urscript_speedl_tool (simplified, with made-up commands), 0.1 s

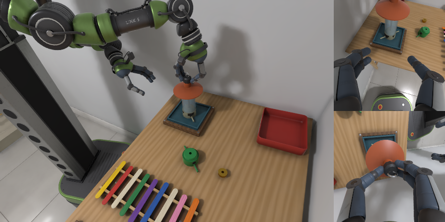R 28 398 590, -20 97 11, -84 -23 49, 21, tips 0 -19 144, 12 19 146, -12 19 146. L -145 452 653, 72 64 -26, -33 0 -94, 82, tips 0 50 145, 12 -49 147, -12 -49 147. Base. Camera 606, -9 68 73, 99 13 0

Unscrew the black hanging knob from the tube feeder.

right: speedl(in_tool([-0.003, 0.003, -0.001, 0.00, 0.26, -1.03]), a=5)
right: rq_move(242)
right: set_thumb([0.000, 0.000, 0.000])
right: set_index([0.000, 0.000, 0.000])
right: set_middle([0.000, 0.000, 0.000])
left: speedl(in_tool([0.000, 0.000, 0.000, 0.00, 0.00, 0.00]), a=5)
left: rq_move(90)
left: set_thumb([0.000, 0.000, 0.000])
left: set_index([0.000, 0.000, 0.000])
left: set_middle([0.000, 0.000, 0.000])
set_base([0.000, 0.000, 0.00])
